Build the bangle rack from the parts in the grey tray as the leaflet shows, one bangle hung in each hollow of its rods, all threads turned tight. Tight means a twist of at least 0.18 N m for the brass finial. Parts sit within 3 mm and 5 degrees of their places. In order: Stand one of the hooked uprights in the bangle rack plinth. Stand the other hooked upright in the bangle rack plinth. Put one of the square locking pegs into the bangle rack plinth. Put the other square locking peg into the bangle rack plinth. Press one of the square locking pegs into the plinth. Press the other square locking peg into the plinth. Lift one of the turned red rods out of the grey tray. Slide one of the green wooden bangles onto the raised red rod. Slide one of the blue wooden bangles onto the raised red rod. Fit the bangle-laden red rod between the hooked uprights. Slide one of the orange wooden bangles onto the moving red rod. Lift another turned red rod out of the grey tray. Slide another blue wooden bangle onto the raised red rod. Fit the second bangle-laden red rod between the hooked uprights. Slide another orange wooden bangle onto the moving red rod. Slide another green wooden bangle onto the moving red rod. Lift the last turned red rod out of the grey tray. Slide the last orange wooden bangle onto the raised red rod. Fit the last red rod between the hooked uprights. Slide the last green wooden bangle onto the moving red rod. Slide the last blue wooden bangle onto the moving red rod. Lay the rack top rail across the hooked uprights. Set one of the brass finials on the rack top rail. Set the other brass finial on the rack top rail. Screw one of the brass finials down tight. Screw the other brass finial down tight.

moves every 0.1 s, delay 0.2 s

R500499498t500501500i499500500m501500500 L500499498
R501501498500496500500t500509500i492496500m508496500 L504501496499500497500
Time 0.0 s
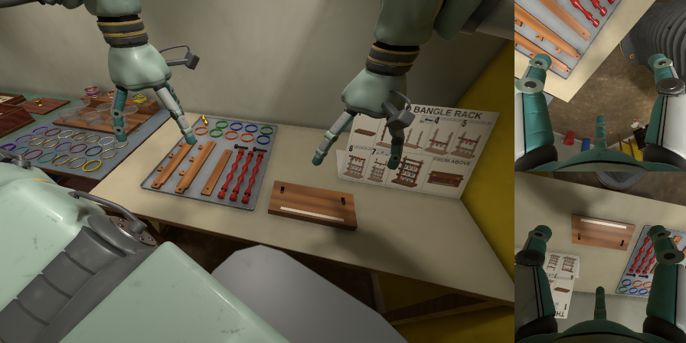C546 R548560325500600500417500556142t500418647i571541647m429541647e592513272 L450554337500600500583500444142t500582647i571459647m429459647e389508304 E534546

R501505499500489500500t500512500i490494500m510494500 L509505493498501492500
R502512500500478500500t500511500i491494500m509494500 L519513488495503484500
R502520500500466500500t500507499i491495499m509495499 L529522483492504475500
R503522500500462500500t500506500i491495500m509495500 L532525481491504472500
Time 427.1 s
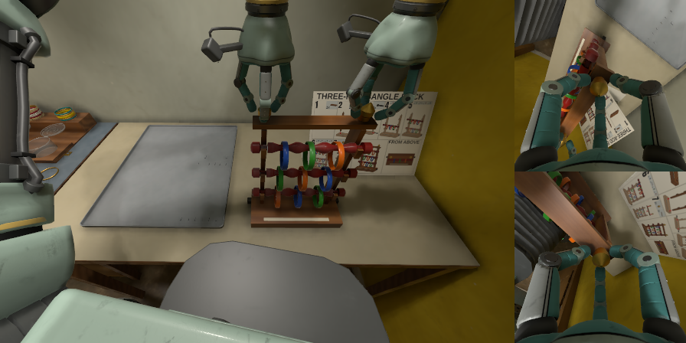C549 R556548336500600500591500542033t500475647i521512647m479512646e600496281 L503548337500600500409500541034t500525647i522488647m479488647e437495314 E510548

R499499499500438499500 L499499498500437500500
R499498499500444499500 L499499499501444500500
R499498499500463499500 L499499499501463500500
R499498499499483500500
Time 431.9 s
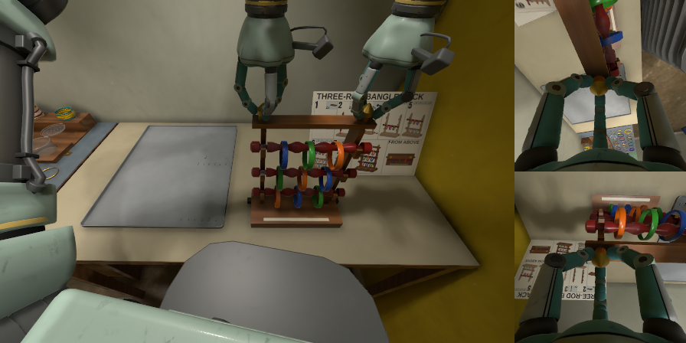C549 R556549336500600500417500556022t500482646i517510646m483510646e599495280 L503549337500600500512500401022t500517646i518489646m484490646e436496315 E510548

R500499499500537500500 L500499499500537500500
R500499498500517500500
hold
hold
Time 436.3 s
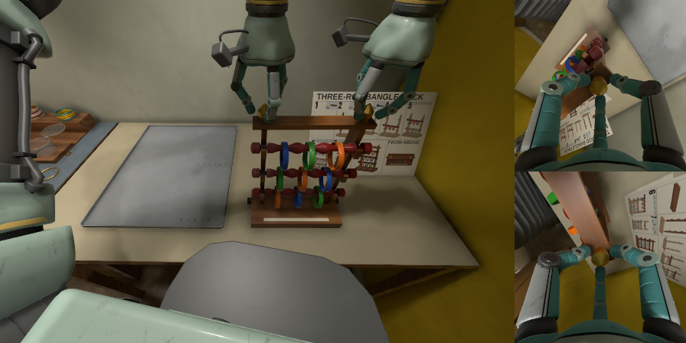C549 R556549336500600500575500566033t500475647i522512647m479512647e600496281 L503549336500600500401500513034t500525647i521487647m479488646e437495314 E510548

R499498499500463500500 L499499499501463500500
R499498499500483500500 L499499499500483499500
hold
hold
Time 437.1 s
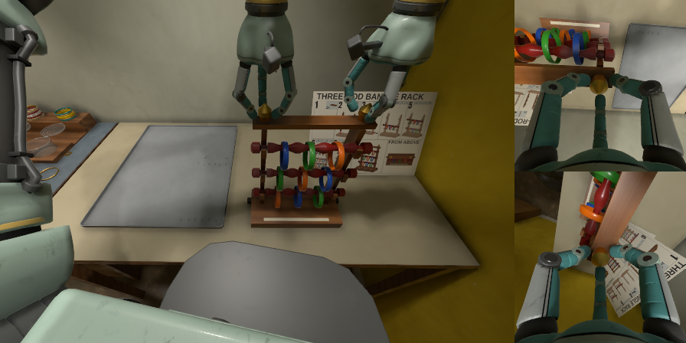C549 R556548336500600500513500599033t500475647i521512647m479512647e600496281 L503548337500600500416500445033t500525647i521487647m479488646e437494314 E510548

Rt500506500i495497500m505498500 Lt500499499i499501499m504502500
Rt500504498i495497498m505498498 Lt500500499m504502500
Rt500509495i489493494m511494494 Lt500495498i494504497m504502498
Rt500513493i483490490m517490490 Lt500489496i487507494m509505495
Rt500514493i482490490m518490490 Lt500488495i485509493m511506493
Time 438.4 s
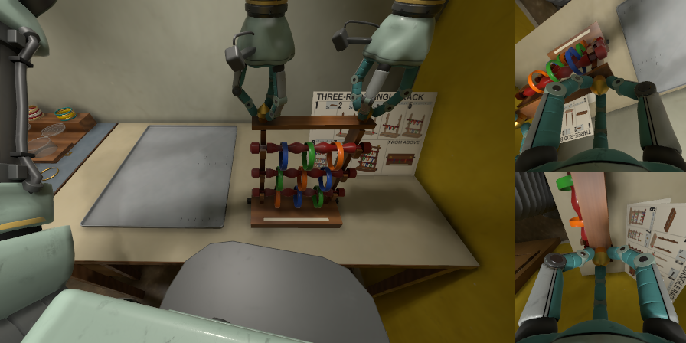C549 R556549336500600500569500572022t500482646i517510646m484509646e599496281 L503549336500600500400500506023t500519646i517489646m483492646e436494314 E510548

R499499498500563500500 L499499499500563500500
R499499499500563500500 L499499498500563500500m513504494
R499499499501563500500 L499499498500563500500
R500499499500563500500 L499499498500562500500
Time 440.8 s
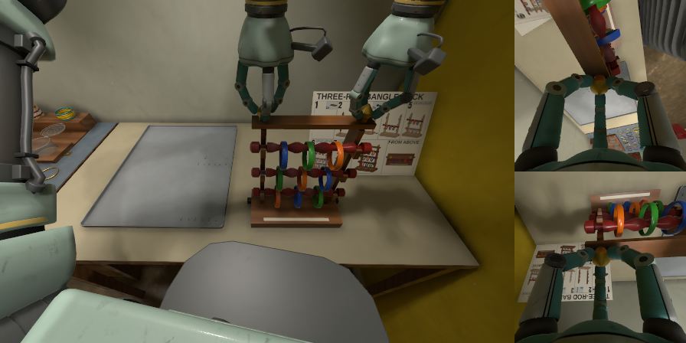C549 R556549336501600500423501564022t500482646i517510646m484509646e598494280 L503549336500600500502500400023t500518647i518490647m484491646e436496315 E510548

L500499499500518500500
R500499499500505500500 L499499499500505500500
R499499499 L499499499
hold
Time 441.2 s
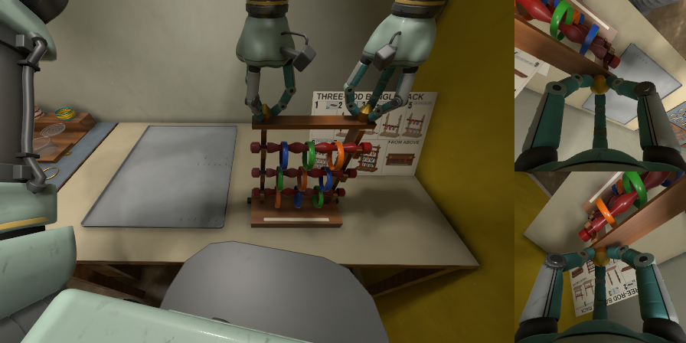C549 R556549336501600500465500594022t500482646i517510646m484509646e599494280 L503549337500600500453500412023t500519647i518490647m484491646e436496315 E510548

hold
Rt500509496i488494494m511493494 Lt500493497i492507496m508503496
Rt500502499i497498499m503498499 Lt500498499i498502499m502501499
Rt500499500i501500500m499500500 Lt500501500i501500500m499499500
Rt500498500i502501500m498501500 Lt500502500i502499500m498499500
Rt500497500i503502500m497502500 Lt500503500i503498500m497498500
Rt500497500i503502500 Lt500504500i503498500m497498500
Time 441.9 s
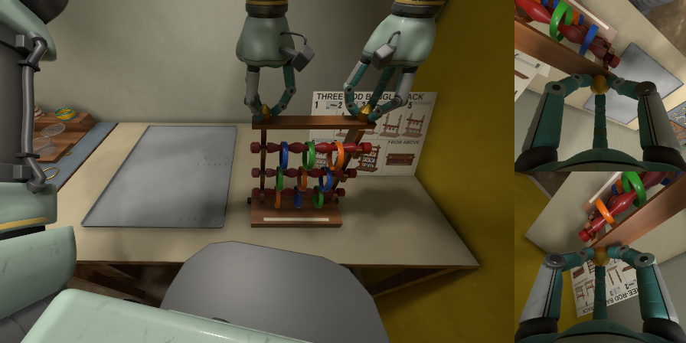C549 R556549336501600500466500594025t500480647i519510647m482510647e598494280 L503549337500600500452500412026t500520647i519489647m483490646e436496315 E510548

Ri502501500 Li502499500m498499500
Rt500498500m499501500 Lt500502500
R500498498500493500500t500498500m499501500 L499499498500494500500m499499501
R500498498500474500500m499501500 L499499499500474500500
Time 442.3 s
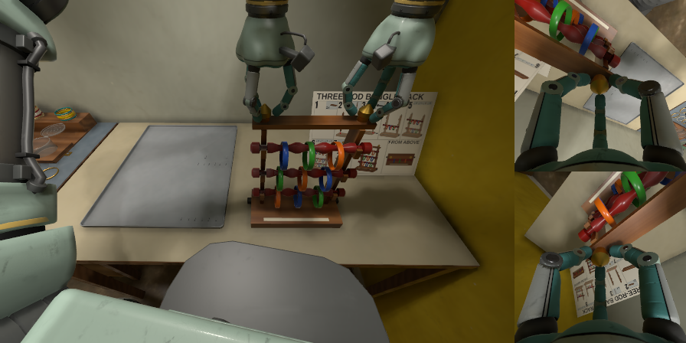C549 R556549336501600500466500594031t500477647i522512647m480512647e598494280 L503549337500600500452500412033t500524647i522487647m480488646e436496315 E510548

R500499499500455500500 L499499499500454500500i499500500
R499499499500442500500 L500499499501442500500m499500500
R499499499500438500500 L500499499501439500500
R499499498500437500500 L500499498501438500500
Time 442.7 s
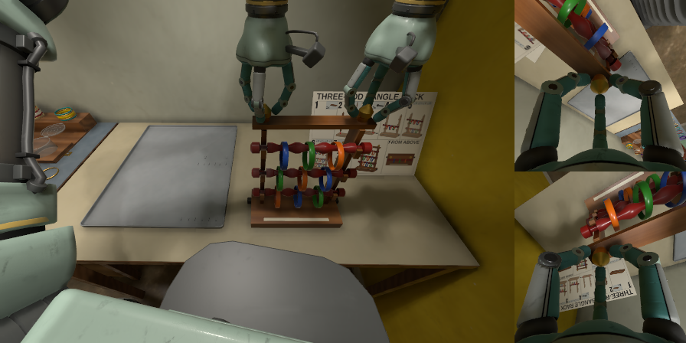C549 R556549336501600500435500576033t500475647i522512647m479512647e599495280 L503549337500600500486500401034t500525647i522487647m479487647e436496315 E510548

R499499498499438500500 L499499498500437499500
R499499498499438500500 L499499498500437499500
R499499499500437500500 L499499499500437499500e501499499
R499499499500437500500 L499499499500437500500
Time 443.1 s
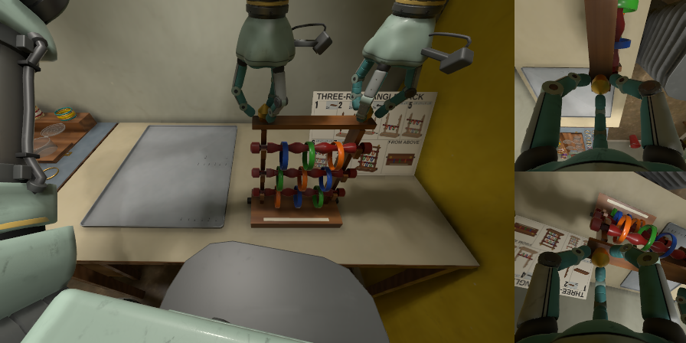C549 R556549336500600500400500510034t500475647i522512647m479512647e599495280 L503549336500600500558500419034t500525647i521487647m478488647e436496315 E510548

R500499499500437500500 L500498499500437500500
R500498499500437500500 L500498499500437500500
R499499499500437500500 L499499499501438500500
R499499499500437500500 L499499499500438500500
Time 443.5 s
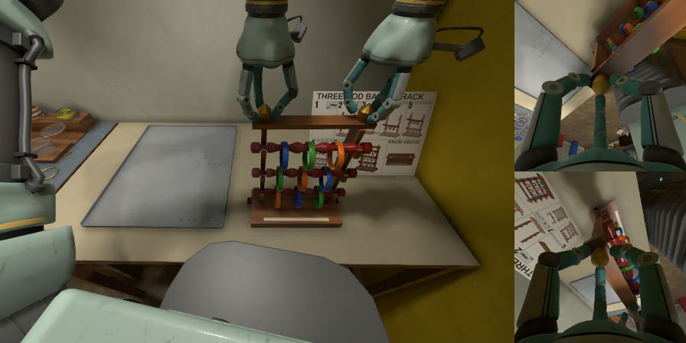C549 R556549336500600500422500437034t500475647i522512647m479512647e599495280 L503549336500600500599500483034t500525647i521487647m478488647e436495315 E510548

R499499499500438500500 L499499499500438500500
R500499499500438500500 L499499499500437500500
R500499499500437500500 L499499498500437500500
R500499498500437500500 L499499498500437500500
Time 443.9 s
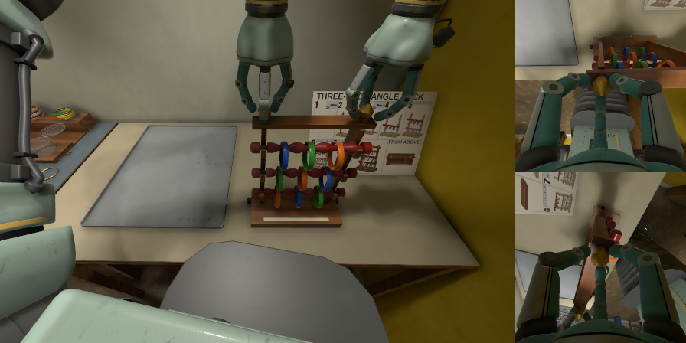C549 R556549336500600500488500401034t500475647i522512647m479512647e599496281 L503549337500600500583500556034t500525647i521487647m478488647e436495315 E510548

R499498498500437500500 L500499498500437500500
R499498498500437500500 L500499499500437500500
R499499499500437500500 L500499499501437500500
R499499499500438500500 L499499499501438500500
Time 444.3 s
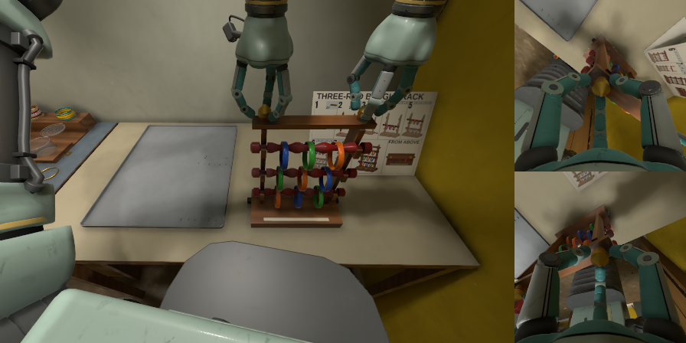C549 R556549336500600500561500421034t500475647i522512647m479512647e600496281 L503549336500600500520500598034t500525647i521487647m478488647e436495315 E510548

R499499499500438500500 L499499499500438500500
R499498498500437500500 L499498499500437500500
R500499498500437500500 L499498499500437500500
R500499499500437500500 L500499498500437500500
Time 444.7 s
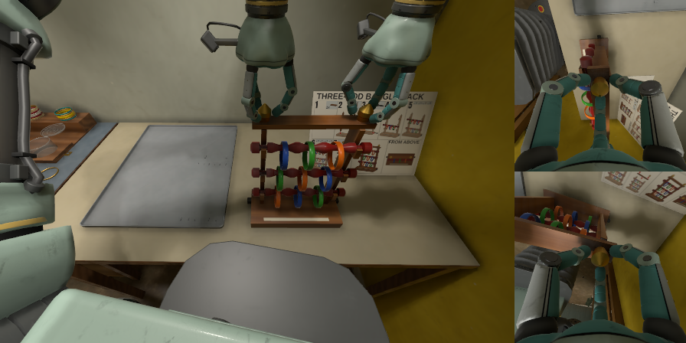C549 R556549336500600500599500485034t500475647i522512647m479512647e600496281 L503549337500600500446500584034t500525647i521487647m478488647e436495315 E510548

R500499499500437500500 L500499498500438500500
R499498499500437500500 L500499499500438500500
R499498499500438500500 L499499499500437500500
R499499499500438500500 L499499499501437500500
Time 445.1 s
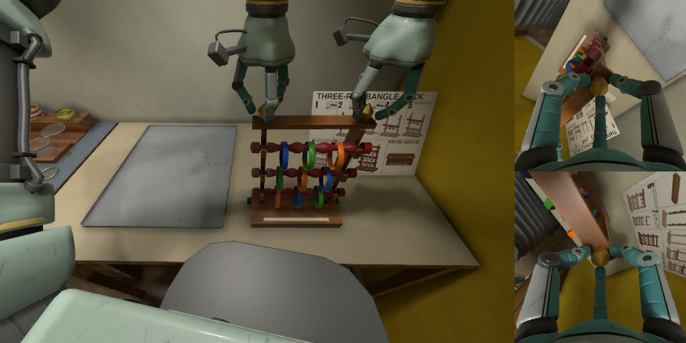C549 R556549336500600500581500559034t500475647i522512647m479512647e600496281 L503549336500600500403500523034t500525647i521487647m478488647e437495314 E510548

R499499499500444499500 L499499498501444500500
R500499498500463499500 L499499499500463500500
R500499498500482500500 L500499499500483499500
hold
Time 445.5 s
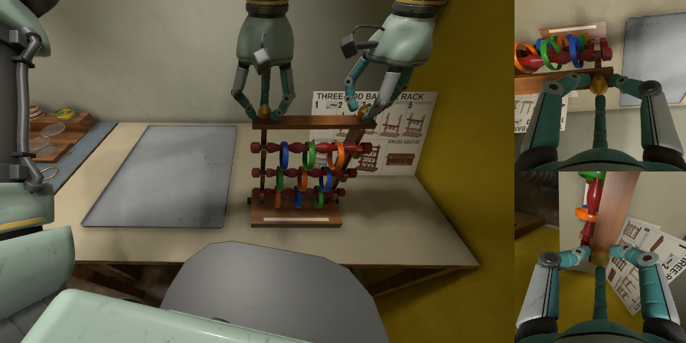C549 R556549336500600500521500598034t500475647i522512647m479512647e600497281 L503549336499600500412500452034t500525647i521487647m478488647e437494314 E510548

R499499499
L499499499500500500500
Rt500505500i495498500m504497500 Lt500494500i495503500m505503500
hold
Rt500505500i495498500m504497500 Lt500494500i495503500m505503500
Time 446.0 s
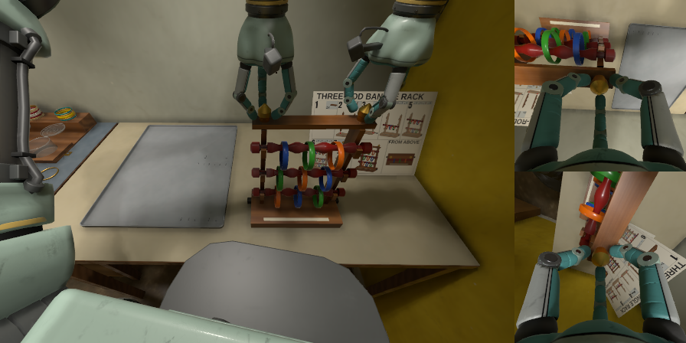C549 R556549336500600500513500599033t500475647i522512647m479512647e600497281 L503549337500600500417500445034t500524647i521487647m478488647e437495314 E510548

Rt500505500i500500499m505498500 Lt500499499i500501499m505503499
Rt500502499i497498499m503499499 Lt500497499i496503498m503502499
Rt500507497i490494495m509495495 Lt500491496i489507494m509505495
Rt500510495i485491493m513492493 Lt500488495i484509493m513507493
hold
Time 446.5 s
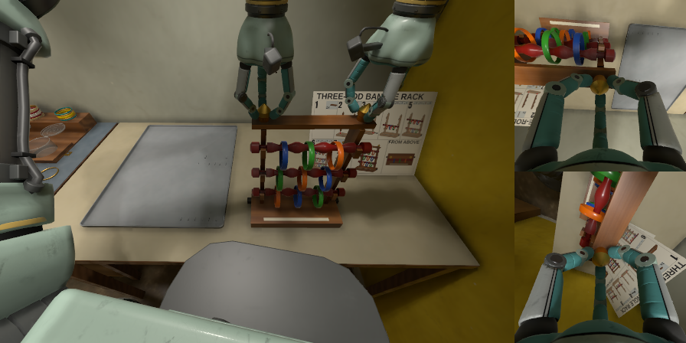C549 R556549336500600500513500599025t500480647i518511647m483510647e600497281 L503549337500600500417500445025t500520647i519489647m483491647e437495314 E510548

R499498499500507499500i487493494m512493494e496497501 L499498498500506500500i486508493
R499498499500527499500t500509496 L499498498500525500500
R499498499500547500500 L499498498500545500500
R499498499500559500500 L499498499500557500500
R500498498501563500500 L500498499500561500500
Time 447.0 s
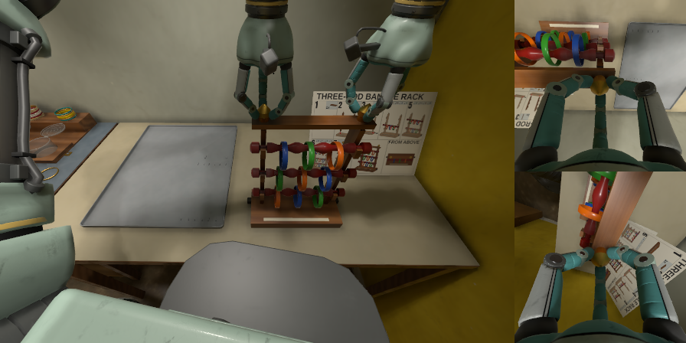C549 R556549336501600500523500597023t500481646i517510646m483510646e599496281 L503549336500600500412500453023t500519647i517489647m483491646e436495314 E510548

R500498498501564500500 L500498499500561500500
R500498498501565500500 L500498498500561500500
R499498499500565500500 L499498498500561500500
R499498499500565500500 L499498498500562500500i487510493m513506494
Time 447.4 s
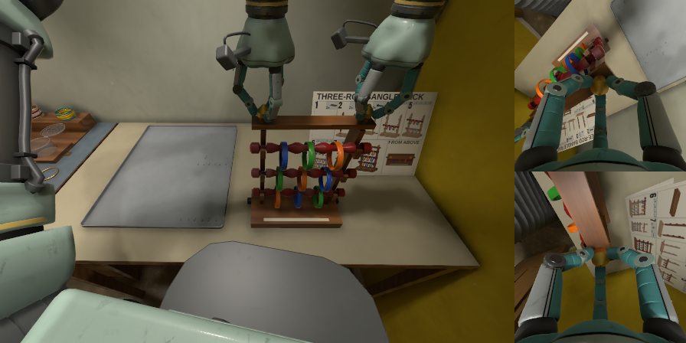C549 R556549336501600500583499556023t500481646i517510646m483510646e600496281 L503549336500600500403500523023t500519647i517489647m483491646e436495315 E510548

R499498499500564500500 L499498499500562500500
R499498498501564500500e497498500 L499498499500562500500
R499498498501564500500 L499498499500561500500
R499498498501565500500 L499498498500561500500
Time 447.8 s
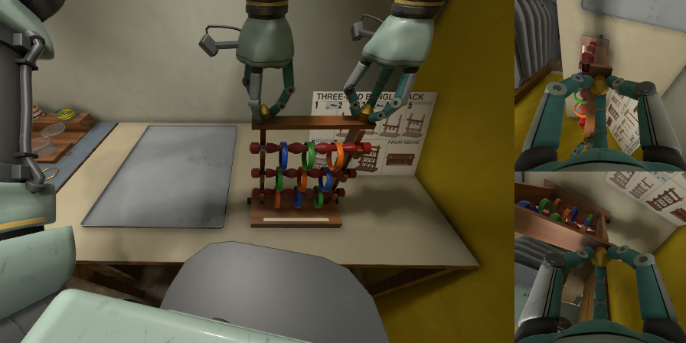C549 R556549336500600500598499480023t500481646i517510646m483510646e600496281 L503549336500600500445500584023t500519647i517489647m483491646e436496315 E510548

R499498498500565500500 L499498498500561500500
R499498499500565500500 L499498499500562500500
R499498499500564500500 L499498499500562500500
R499498499500564500500 L499498499500562500500
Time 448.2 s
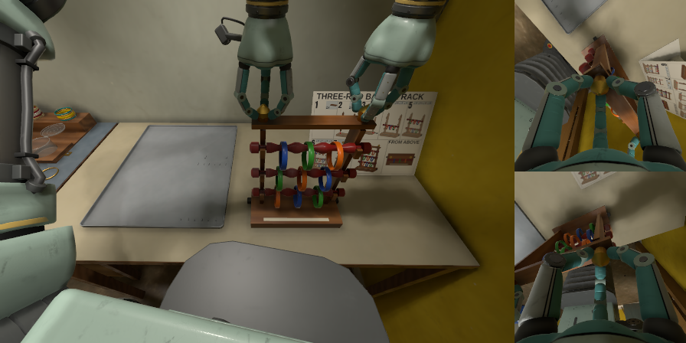C549 R556549336500600500554500416023t500481646i517510646m484510646e599495280 L503549336500600500517500599023t500519647i517489647m483491647e436496315 E510548

R499498498500565500500m511491494 L498498498500562500500i489511493m515504493
R499498498500558500500t500510495i484495493m510490493 L498498498500556500500t500488495i489513493m517504492
R499498498500539500500t500512494i482495491m512488492 L499498499500537500500t500487494i487514492m520503491
Rt500513494i480497491m513485491 L499498499t500486493i486516490m522503489
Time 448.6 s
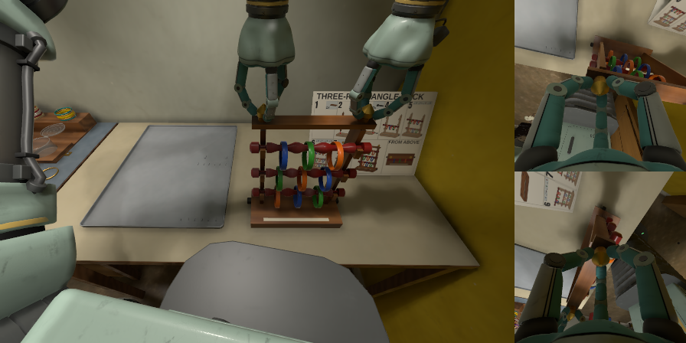C549 R556549336500600500478500402023t500481646i519508646m485511646e599496280 L503549336500600500580500560023t500519647i516488647m482493647e436496315 E510548

Ri479498491 Lt500486493m523502489
Rm512483491 Li487518490
Ri479499491 Lm523501489
Ri478500491
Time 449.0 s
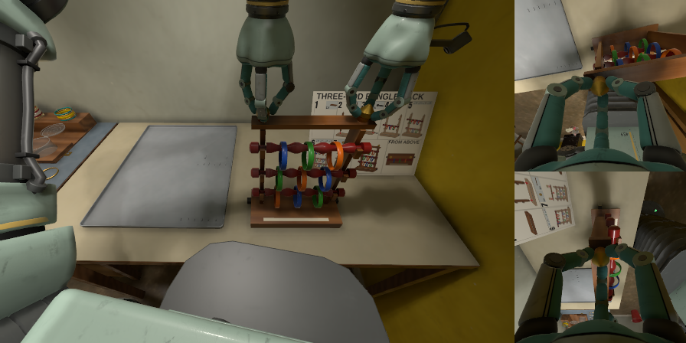C549 R556549336500600500447500415022t500481646i519506646m485512646e599496280 L503549336499600500595501532022t500518646i515487646m481494646e436496315 E510548

R499498499500507499500t500515493i476498489m515481489 L499498499500507499500t500484492i485520488m526502487
R499498499500528499500t501516492i475498488m515480487 L498498499500528499500i484521487m528502486
R498498498500542499500i475498488 L498498499500542500500t500483492
R498498498501535500500i474499488m515479487 L498498498500535500500i484522487m528501486
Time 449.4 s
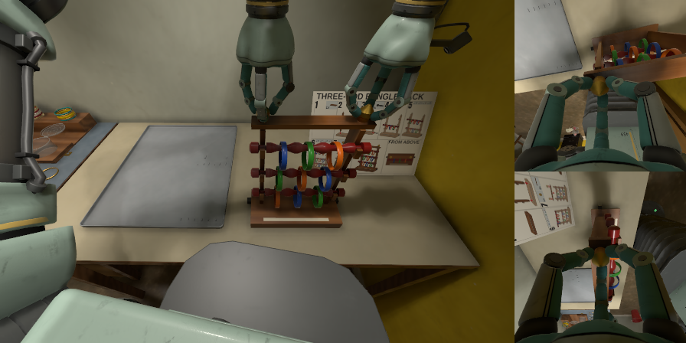C549 R556549336500600500446500416022t500481646i518506646m485512646e599496280 L503549336500600500595500530022t500518646i515488646m482494646e436496315 E510548

R499498499501518500500t501516492 L499498498500518500500
Rt501516492i473500488m514478487 L499498498500506500500i485523487m528500486
Rt501516492i473501488 Li484524486m527498487
hold
